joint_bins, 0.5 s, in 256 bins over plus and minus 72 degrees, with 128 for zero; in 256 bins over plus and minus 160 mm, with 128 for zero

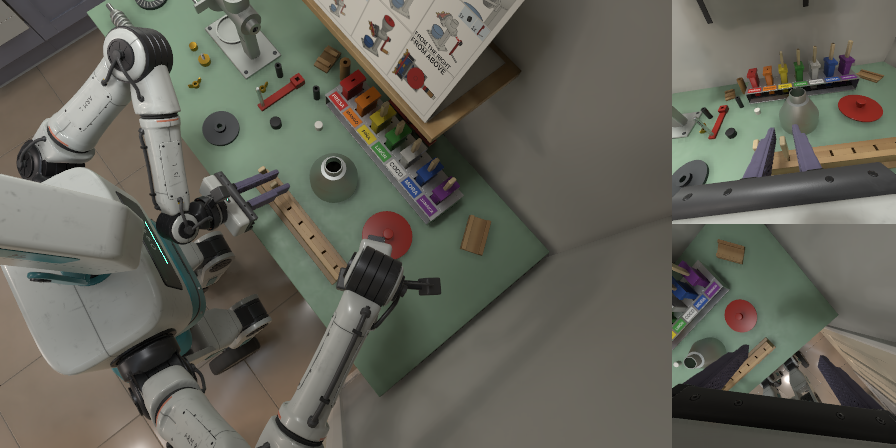R joints -26 140 44 89 134 -96 76, 430 -289 259, 0 0 -100, -71 -70 0, 128. L joints 123 1 -108 131 65 -96 137, 416 25 118, 83 10 -56, 12 -99 0, 30. Torso joints 291. Camera 357 -317 1063, 12 20 -97, 85 -53 0

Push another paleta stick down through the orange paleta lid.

128 128 128 128 128 128 128 255 126 125 124 128 125 129 132 60 128
